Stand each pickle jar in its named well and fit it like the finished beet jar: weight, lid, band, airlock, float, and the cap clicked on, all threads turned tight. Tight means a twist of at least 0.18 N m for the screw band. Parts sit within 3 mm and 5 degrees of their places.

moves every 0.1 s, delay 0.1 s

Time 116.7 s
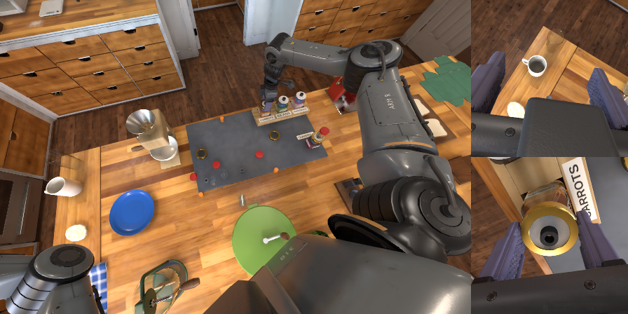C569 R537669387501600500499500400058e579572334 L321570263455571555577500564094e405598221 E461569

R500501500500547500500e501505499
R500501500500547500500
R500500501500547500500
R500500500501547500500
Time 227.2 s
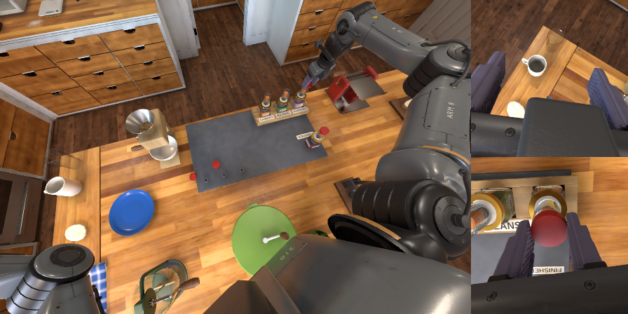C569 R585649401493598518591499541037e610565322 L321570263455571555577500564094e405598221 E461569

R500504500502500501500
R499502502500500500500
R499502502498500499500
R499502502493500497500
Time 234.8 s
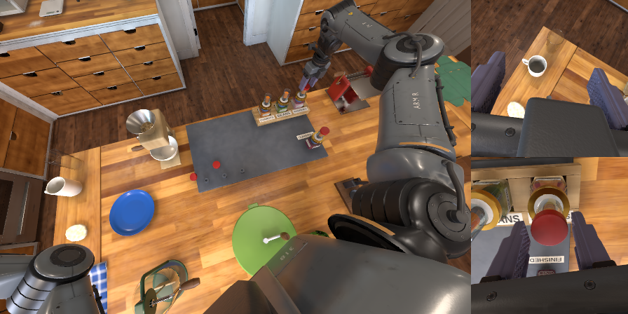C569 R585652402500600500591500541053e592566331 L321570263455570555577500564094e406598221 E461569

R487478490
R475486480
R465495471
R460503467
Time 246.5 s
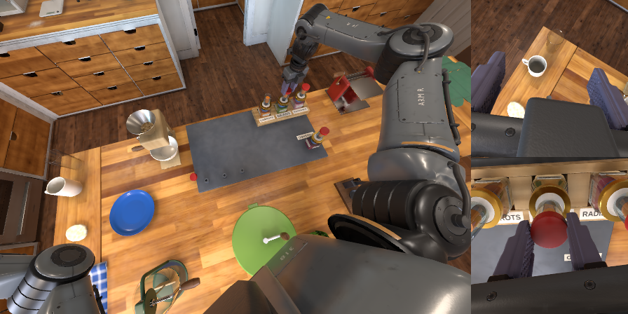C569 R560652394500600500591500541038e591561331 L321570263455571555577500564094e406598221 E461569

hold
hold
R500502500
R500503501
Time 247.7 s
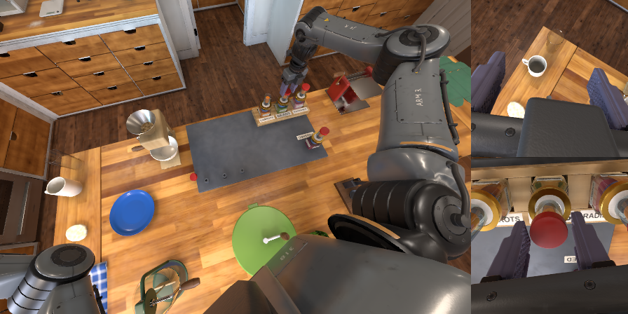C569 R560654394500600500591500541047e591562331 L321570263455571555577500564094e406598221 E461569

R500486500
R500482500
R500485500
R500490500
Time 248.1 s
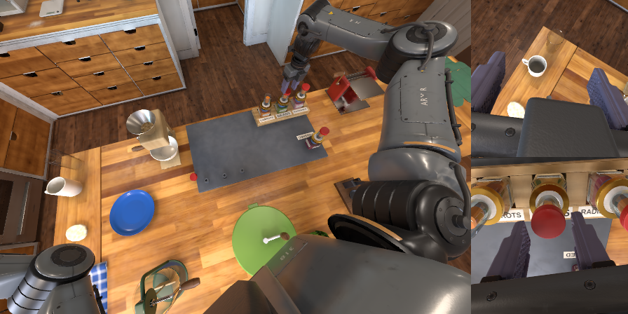C569 R561648394500600500591500541047e592560331 L321570263455571555577500564094e406598221 E461569

hold
hold
hold
hold
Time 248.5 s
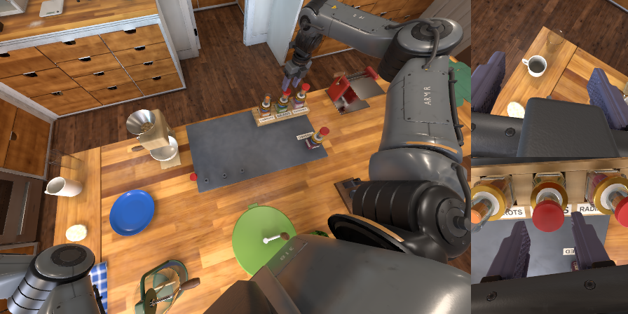C569 R561646394500600500591500541047e592559331 L321570263455570555577500564094e406598221 E461569

B500501501
B503508504
R499500500 B508518510
B511525514
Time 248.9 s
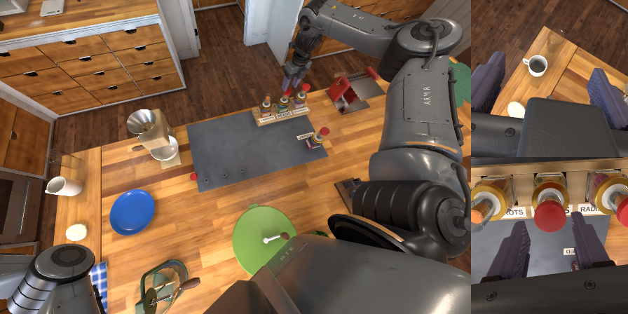C569 R560646394500600500591500541047e591559330 L321571263455571555577500564094e405598221 E461569

B509522512
B504511505
hold
hold
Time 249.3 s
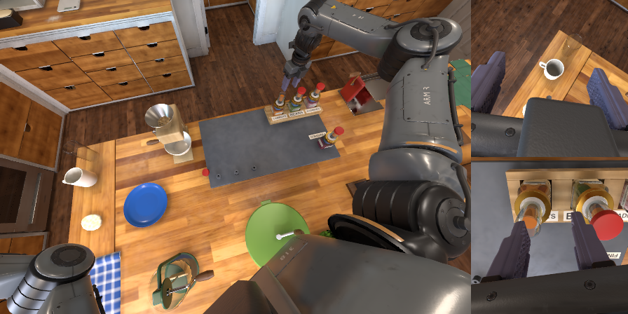C568 R562644396500600500591500541047e594557333 L323568265455570555577500564094e408596223 E461569

hold
hold
hold
hold
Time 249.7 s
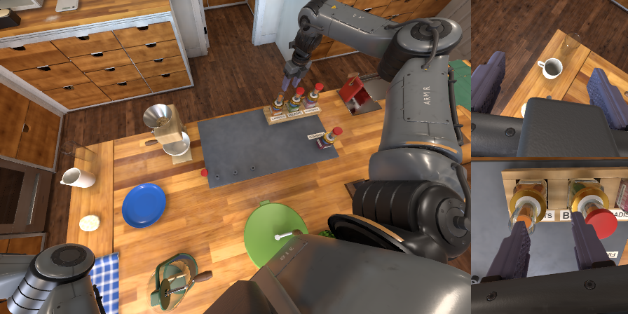C568 R563644397500600500591500541047e594557333 L324568265455570555577500564094e408596223 E461569

hold
hold
hold
hold
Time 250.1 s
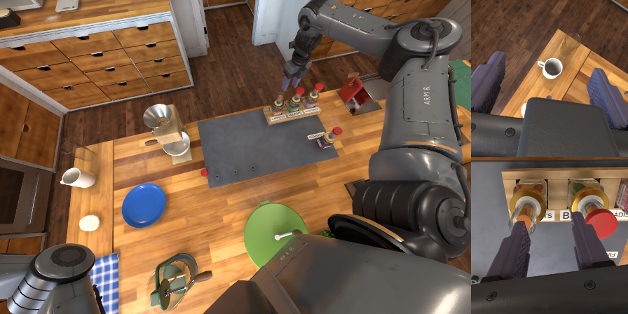C568 R563644397500600500591500541047e594557333 L324568265455571555577500564094e408596223 E461569

R499499499500500500507
R496496497500502500500
R492493492500505500500
R481495482500510500500
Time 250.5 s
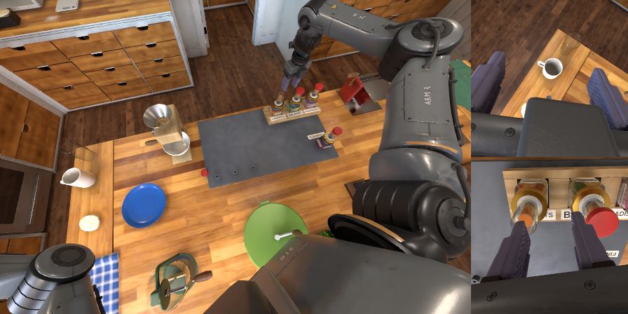C568 R562643396500600500592500540047e594557333 L324568265455571555577500564094e408596223 E461569

R470500473500514500500e505498498
R464505468500517500500e501495499
R462509466500519500500
R461511465500519500500
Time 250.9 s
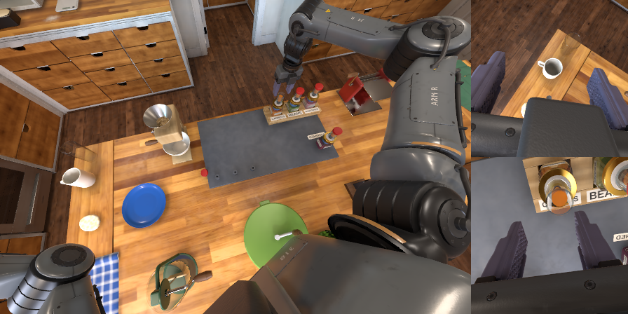C568 R550643385500600500598500521054e596556332 L324568265455571555577500564094e408596223 E461569

R462512466500519500500
R462513466499519501500
R462514466499519501500
R462514466500519500500e480503506
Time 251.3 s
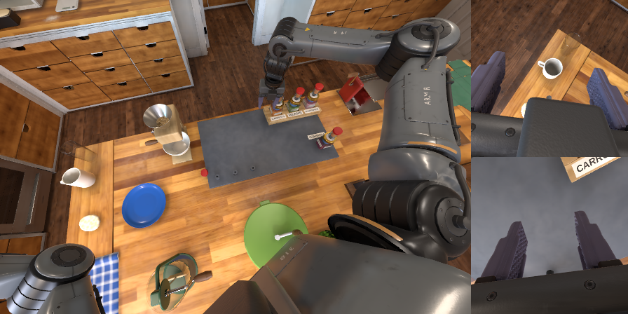C568 R533648370500600500600500492054e592558334 L324568265455571555577500564094e408596223 E461569

R462513466500519500500e476503507
R462512466500519500500e474505507
R462513466500519500500e470505506
R462514466499519500500
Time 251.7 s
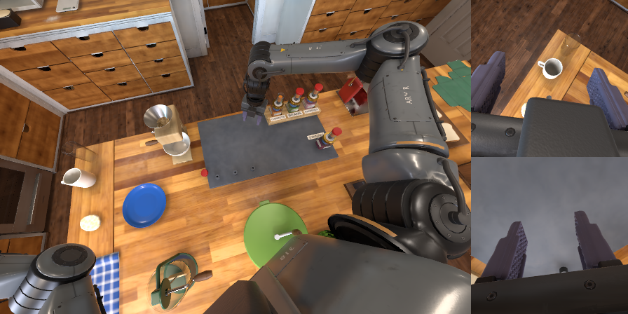C568 R516655354500600500593500464054e582561337 L324569265455570555577500564094e408597223 E461569

R462513466499519501500
R462513466500519501500
R462514466500519500500
R462514466500519500500e459509498
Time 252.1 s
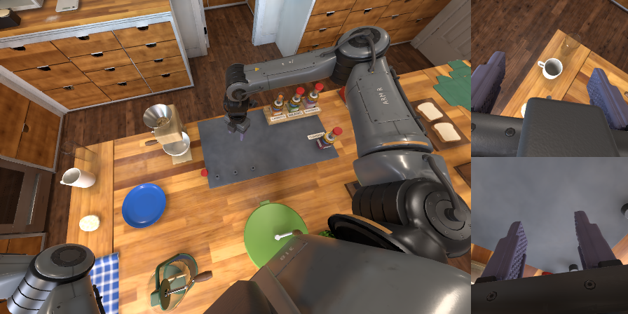C568 R499660339500600500579500438054e567564338 L324568265455570555577500564094e408596223 E461569

R462513466500519500500
R463513467500519500500
R463514467500519500500
R462515467500518500500
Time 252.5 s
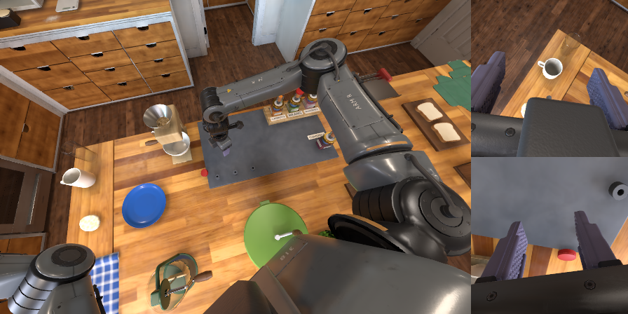C568 R482667324500600500557500418054e548570336 L324569265455571555577500564094e408596223 E461569

R463517467500518500500
R465519469500517501500
R470520472500515501500e467516482
R480518482500510500500
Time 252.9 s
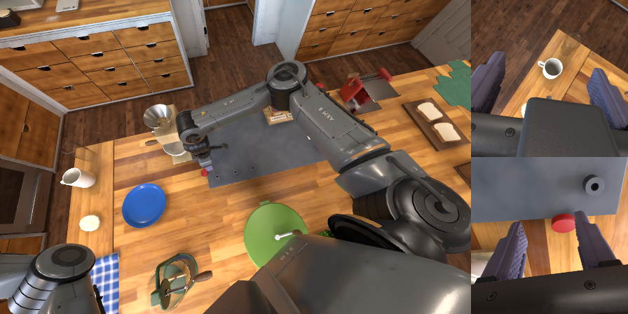C568 R465674309500600500533500406054e530579329 L324568265455571555577500564094e408596223 E461569

R489514491500505500500
R497508497
hold
R500500501
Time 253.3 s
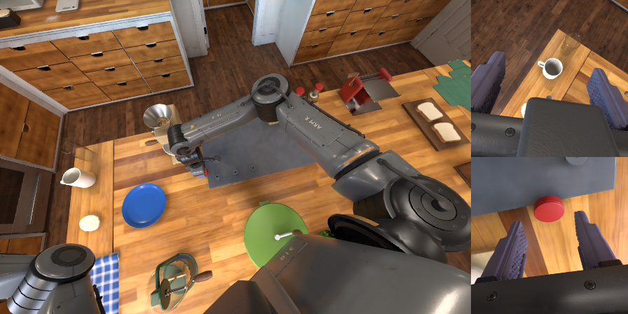C568 R459680304500600500523500403054e523583324 L324568265455571555577500564094e408596223 E461569

hold
R500500500
hold
hold
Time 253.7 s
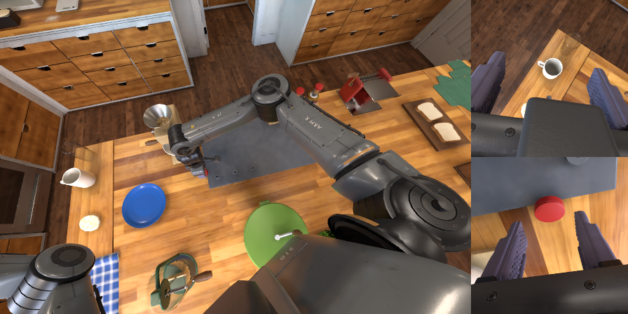C568 R459680304500600500523500403054e523583324 L324568265455571555577500564094e408596223 E461569

R500501500501500498500
R500501500502500494500e483492491
R499501499503500489500e468485481
R499501500504500484500e455484468
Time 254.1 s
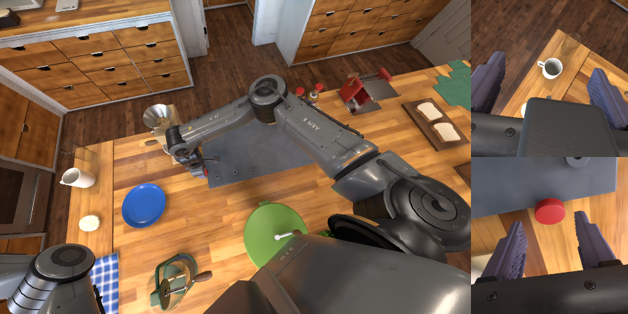C568 R460681304504600501523500403054e520581323 L324568265455571555577500564094e408596223 E461569

R499503500504499480500e449490454
R500504500505499480500e451499446
R500504500505500483500e460508445
R499506500503500487500e470517448
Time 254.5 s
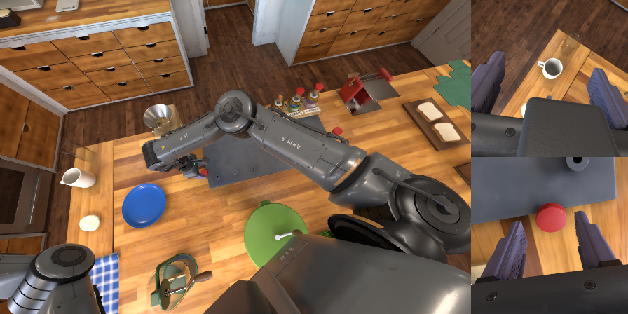C568 R460682304531595508524500403054e499577304 L323568265455570555577500564094e408596223 E461569

R499512500502500493500
R501517500
R504517502
R505513502500500500474
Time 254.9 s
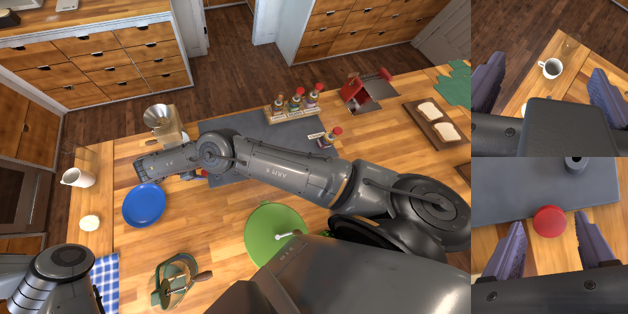C568 R459687304543590510524500403054e491585288 L324568265455571555577500564094e408596223 E461569

R503507501
hold
hold
hold
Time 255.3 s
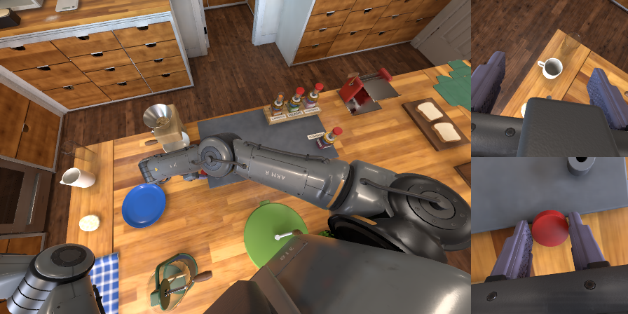C568 R461690304543590511524500403038e491588287 L324568265455571555577500564094e408596223 E461569

hold
R500499500
R500492500
R501484501
R505475506
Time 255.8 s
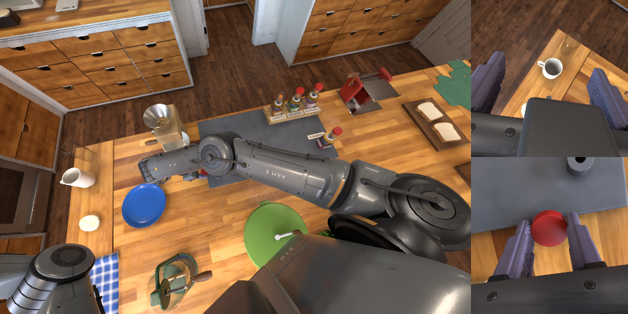C568 R461689304543590510524500403037e492586289 L324568265455571555577500564094e408596223 E461569

R510469510500500501500e513464532
R520469520499500503500e522456543
R530472527498500504500e531454547
R535477531498500504500e537461544
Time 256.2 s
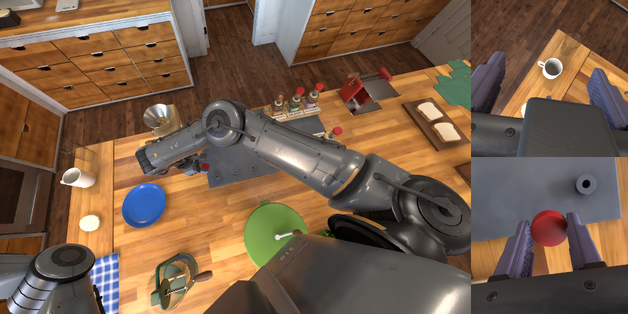C568 R466677309541591511524501403037e497571303 L323568265455570555577500564094e408596223 E461569

R537481531498500504500e542470540
R537483532499500505500e545476536
R537485534499500505500e549482533
R537486534498500505500e551487529
